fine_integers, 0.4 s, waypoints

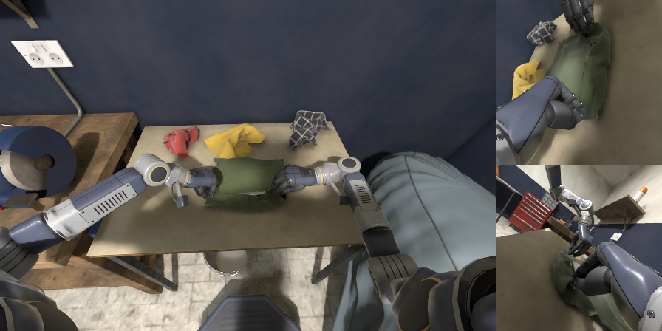R 464 -117 833, -1 66 -75, -1 75 66, 0, tips 14 39 125, 17 50 125, 5 47 125, -13 47 122, -28 49 109. L 472 109 815, 0 -1 -100, -51 86 0, 0, tips 13 -43 123, 19 -50 126, 4 -48 125, -12 -47 122, -28 -49 109. Base. Head -3 50. Camera 110 -4 1402, 64 -3 -77, -5 -100 0
46358,-11691,83347,190,-29279,-11092,0,1378,3889,12480,1730,4955,12512,458,4678,12539,-1292,4722,12193,-2787,4894,10929,47238,10950,81535,8219,-30275,75,0,1341,-4298,12349,1864,-5038,12551,436,-4808,12471,-1211,-4728,12199,-2787,-4923,10925,0,0,0,-543,8716

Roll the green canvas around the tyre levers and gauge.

46615,-12494,83481,194,-29278,-11093,0,1803,6364,11459,1921,3594,11954,448,4118,12214,-1289,4792,12190,-2770,4946,10926,47339,10976,81479,8221,-30275,67,38,1781,-6236,11486,1959,-3671,12034,487,-4302,12182,-1211,-4718,12199,-2777,-4917,10924,19,0,0,-548,8715
